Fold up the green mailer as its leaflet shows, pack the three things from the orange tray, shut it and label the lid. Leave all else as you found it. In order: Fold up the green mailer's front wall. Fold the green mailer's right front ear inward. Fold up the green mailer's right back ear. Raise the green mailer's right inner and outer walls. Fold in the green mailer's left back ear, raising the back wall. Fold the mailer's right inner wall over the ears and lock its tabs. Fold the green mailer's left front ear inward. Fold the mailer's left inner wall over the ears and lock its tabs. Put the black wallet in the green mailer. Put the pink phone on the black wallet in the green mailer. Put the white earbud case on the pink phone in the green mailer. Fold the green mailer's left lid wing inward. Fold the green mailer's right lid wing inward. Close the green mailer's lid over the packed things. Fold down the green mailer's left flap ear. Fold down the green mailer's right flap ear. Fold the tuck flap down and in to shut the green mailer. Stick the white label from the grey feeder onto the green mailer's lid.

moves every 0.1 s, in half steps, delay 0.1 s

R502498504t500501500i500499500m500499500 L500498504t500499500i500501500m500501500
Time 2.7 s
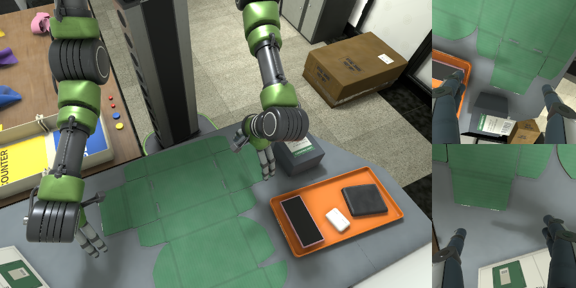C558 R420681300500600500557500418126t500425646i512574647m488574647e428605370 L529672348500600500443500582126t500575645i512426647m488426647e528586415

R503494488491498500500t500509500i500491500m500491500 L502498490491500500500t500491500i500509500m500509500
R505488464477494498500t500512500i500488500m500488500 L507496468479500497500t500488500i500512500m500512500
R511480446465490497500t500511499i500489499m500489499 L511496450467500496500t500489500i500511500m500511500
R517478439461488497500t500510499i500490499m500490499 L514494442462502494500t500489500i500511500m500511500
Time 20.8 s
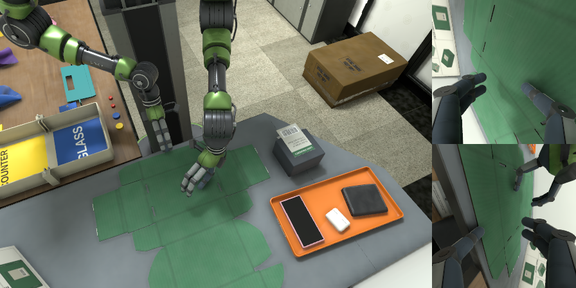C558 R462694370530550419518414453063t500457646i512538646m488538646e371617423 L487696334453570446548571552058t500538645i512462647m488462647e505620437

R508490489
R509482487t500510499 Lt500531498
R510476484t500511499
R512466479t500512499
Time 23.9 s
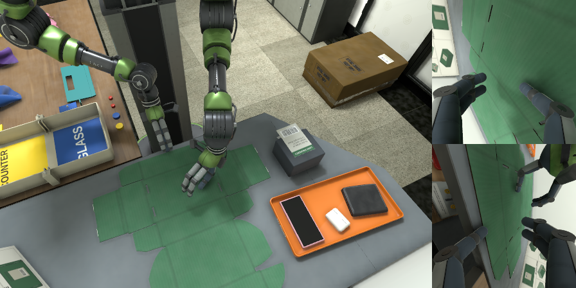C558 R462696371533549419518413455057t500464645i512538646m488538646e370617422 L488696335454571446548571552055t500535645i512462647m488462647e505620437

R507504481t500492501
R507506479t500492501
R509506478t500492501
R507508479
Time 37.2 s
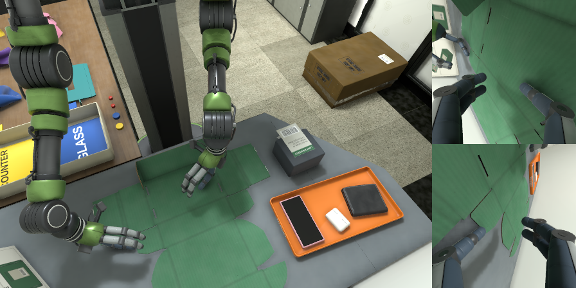C558 R448695293586549491549413496061t500459645i512538646m488538646e403611373 L487696334454571447548570552056t500535645i512462647m488462647e505620438

R511498510
R511498510t500502501
R511498510
R511496510t500505500
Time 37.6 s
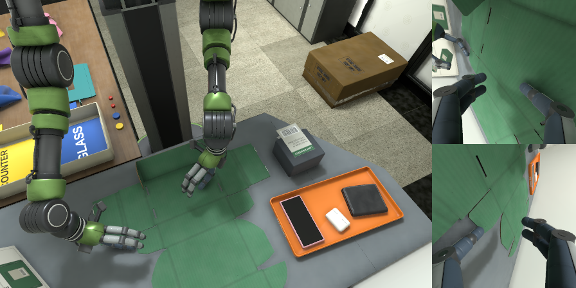C558 R448694293586550491549413496064t500456646i512538646m488538646e404611373 L487696334454571447548570552056t500535645i512462647m488462647e505620438

Rt500506500
R510496511t500508500
R510496511t500509500
R510496511t500510500
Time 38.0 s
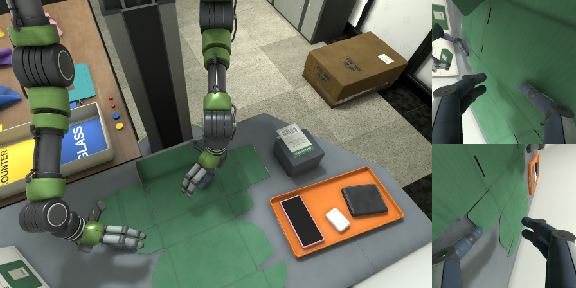C558 R448693293586549491549413496065t500456646i512538646m488538646e403612374 L487696334454571447548570552056t500535645i512462647m488462647e505620438

R510496511t500511500
R511496510
R514494511t500511499
R517490512
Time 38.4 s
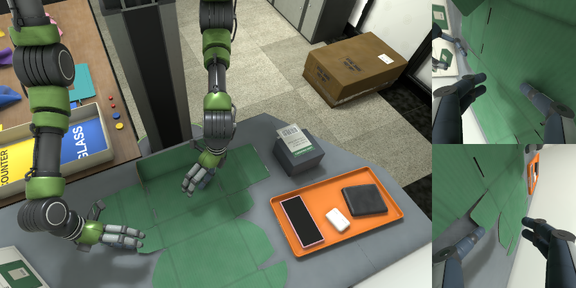C558 R448692293586550491549413496061t500460646i512538646m488538646e403612375 L488696334454571447548570552056t500535645i512462647m488462647e505620438

R517484512
R520480515
R526472516
R534466519
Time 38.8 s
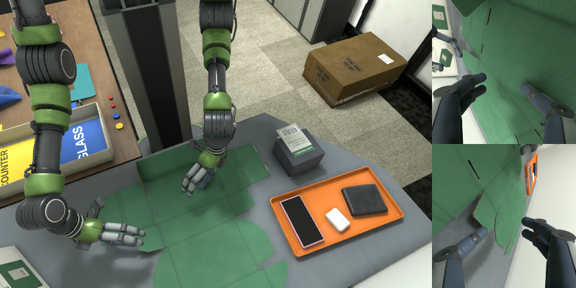C558 R449688294586550491549413496055t500466644i512538646m488538646e404613378 L488696334454571447548570552056t500535645i512462647m488462647e505620438

R544462523t500501501
R544466521t500498502
R509492505t500494502
R467524487t500492502
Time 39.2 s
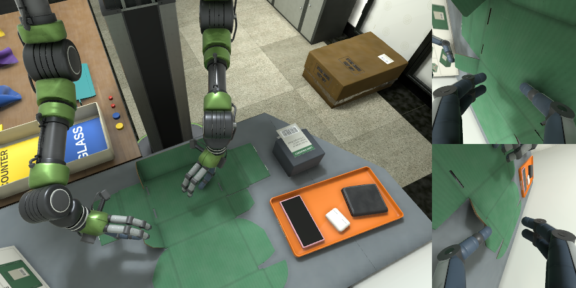C558 R454682296587549491549413495051t500470645i512538646m488538646e405615382 L488696334454571447548571552056t500535645i512462647m488462647e505620438

R449562478t500490501
R456580482t500491501
R473564491t500493500
Rt500497500
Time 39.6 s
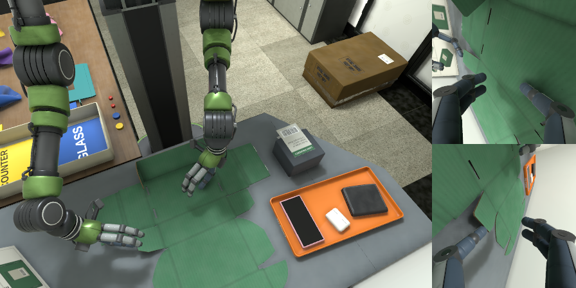C558 R447693292587548492548412495061t500460646i512538646m488538646e403611373 L488696334454571447548570552056t500535644i512462647m488462647e505620438

Rt500501499
R501502502
hold
hold
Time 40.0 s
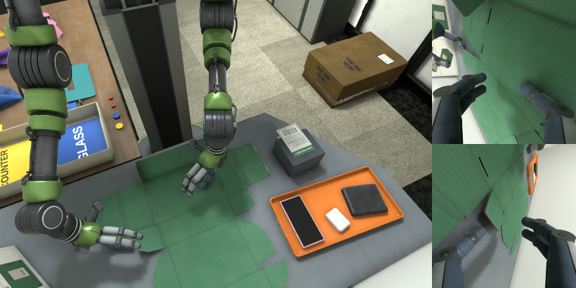C558 R446694293587548492548412495060t500461645i512538646m488538646e403610372 L488696334454571447548570552056t500535645i512462647m488462647e505620438

R512504503
R524508508501498502500
R542506518501498506500
R552500521500498513500
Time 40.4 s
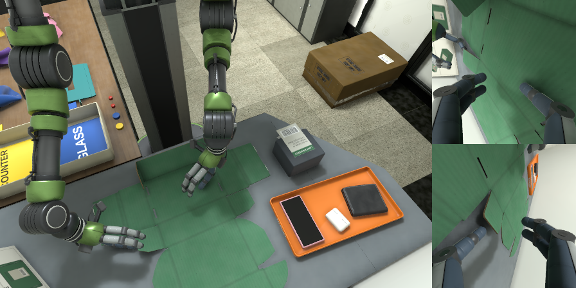C558 R450695294587549492549413495060t500461645i512538646m488538646e404611372 L488696334454571447548570552056t500535644i512462647m488462647e505620438

R550494516502498521500
R540488509502496528500
R542470509502488532500
R551456518500478533500
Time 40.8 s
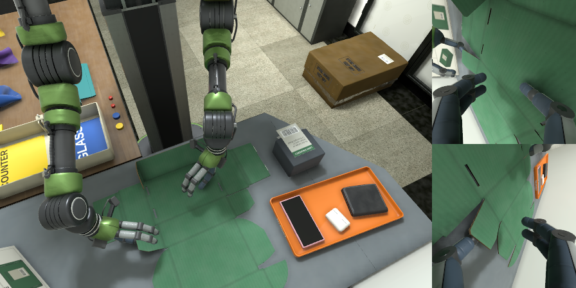C558 R457693296579561495561421496060t500461645i512538646m488538646e408612376 L488696334454571447548570552056t500535645i512462647m488462647e505620438

R566456526500470531500
R576468534500466527500
R580490537500466518500
R578510538500466509500t500502501
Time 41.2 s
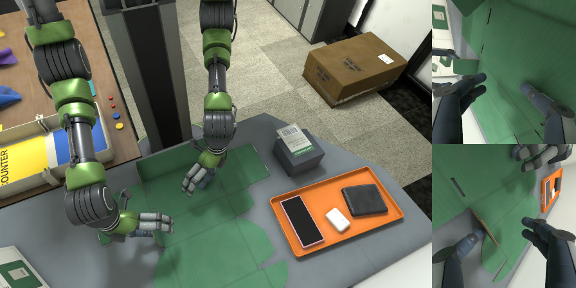C558 R467688301568573506573432507061t500460645i512538646m488538646e413612377 L488696334454571447548570552056t500535645i512462647m488462647e505620438

R565528533499474503500
R550538525500484500500
R530536516
R518528509t500501500
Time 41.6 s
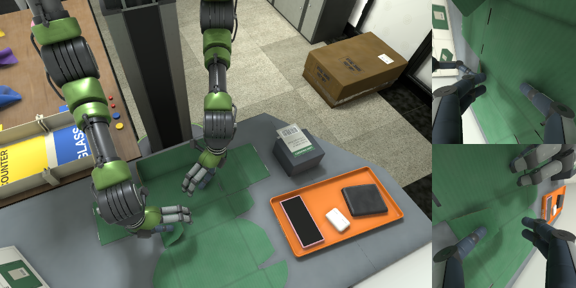C558 R478693306565575516573433518059t500462646i512538646m488538646e421609373 L488696334454571447548570552056t500535644i512462647m488462647e505620438

R509516505499498498500
hold
Rt500498500
hold
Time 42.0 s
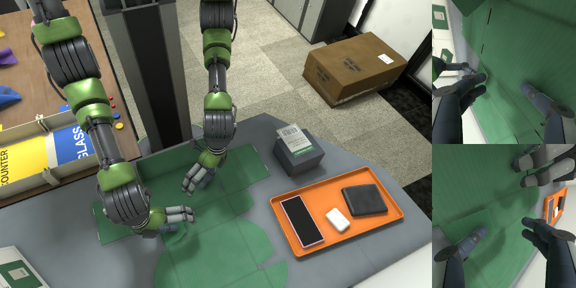C558 R479694307565575516572433519057t500464645i512538646m488538646e421608373 L488696334454571447548570552056t500535645i512462647m488462647e505620438

Rt500497500
Rt500496500
hold
R498502501t500495500
R489484496502502495500t500495501
R478464491503506492500
R456448479503514488500
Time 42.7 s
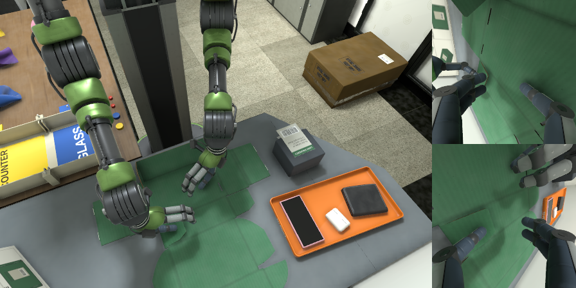C558 R478692306566573516571432517061t500460646i512538646m488538646e420609374 L488696334454571447548571552056t500535644i512462647m488462647e505620438

R438448472503520483500
R416464469505520478500
R401480470506516475500t500501500
R379492489505510478500t500502499
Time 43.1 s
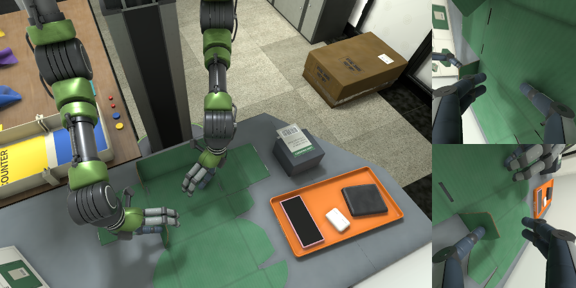C558 R465685301575565510564424508062t500459646i512538646m488538646e412612377 L488696334454571447548571552056t500535645i512462647m488462647e505620438

R360498514502506481500
R348504536500504487500
R347506541501502488500t500501500
R357518527501490488500
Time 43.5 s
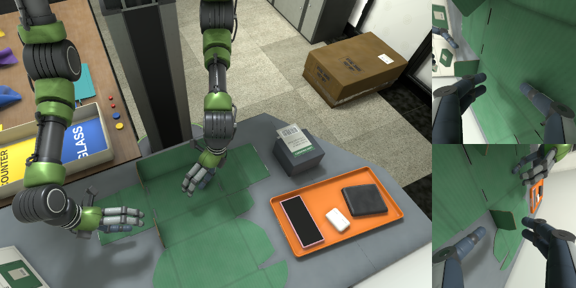C558 R441685305582557508557418506060t500461645i512538646m488538646e402616384 L488696334454571447548570552056t500535645i512462647m488462647e505620438

R372530511503476488500
R386540498503466488500
R395542493503464488500
R423530497502472490500
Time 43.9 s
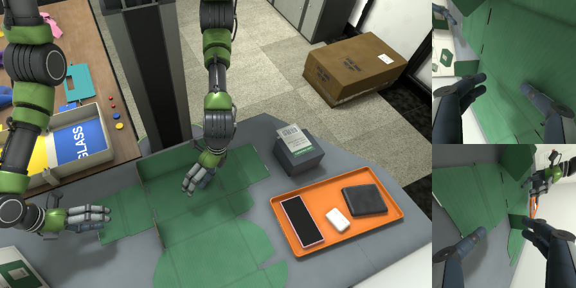C558 R420690306584550522548413513059t500461645i512538646m488538646e394611373 L488696334454571447548570552056t500535645i512462647m488462647e505620438

R458516500
hold
hold
R503500501
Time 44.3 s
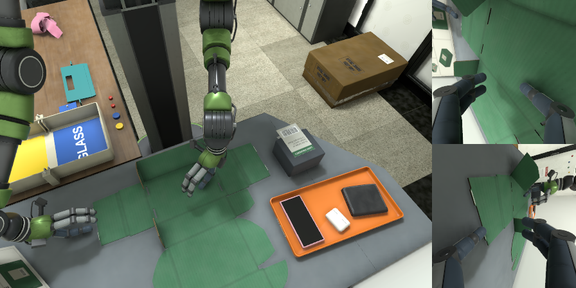C558 R414692306583548528545412516059t500461645i512538646m488538646e390606366 L488696334454571447548570552056t500535645i512462647m488462647e505620438

hold
R502506499
R505518502
R509526505
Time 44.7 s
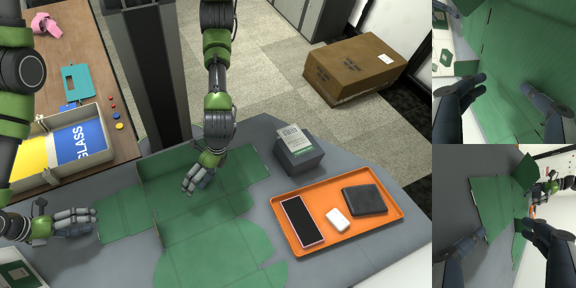C558 R414693306583548528545412516059t500461645i512538646m488538646e390606365 L488696334454571447548570552056t500535645i512462647m488462647e505620438

R517520507
R520510508
R526504512
R523502511t500496501
